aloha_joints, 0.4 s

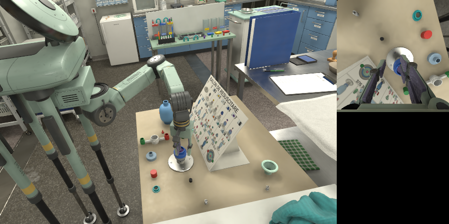R joints -38 103 81 127 74 89 30, 556 -172 123, 0 0 -100, -87 49 0, 36. Torso joints 602. Base. Camera 447 -803 767, 8 82 -57, 98 -16 -10
[-0.665, 1.798, 1.421, 2.222, 1.296, 1.551, 0.516, 0.30, 0.602, 0.000, 0.000, 0.000]

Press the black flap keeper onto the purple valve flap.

[-0.455, 1.748, 1.560, 2.117, 1.415, 1.486, 0.562, 0.30, 0.602, 0.000, 0.000, 0.000]
